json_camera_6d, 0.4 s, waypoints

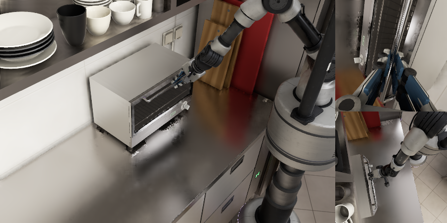R 47 -136 1686, -50 33 80, -57 -82 -2, 11. Camera 1259, 4 -76 -64
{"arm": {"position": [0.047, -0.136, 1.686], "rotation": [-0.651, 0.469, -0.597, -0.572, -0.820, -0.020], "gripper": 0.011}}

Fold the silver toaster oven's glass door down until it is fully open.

{"arm": {"position": [0.061, -0.125, 1.680], "rotation": [-0.652, 0.469, -0.596, -0.546, -0.836, -0.061], "gripper": 0.007}}
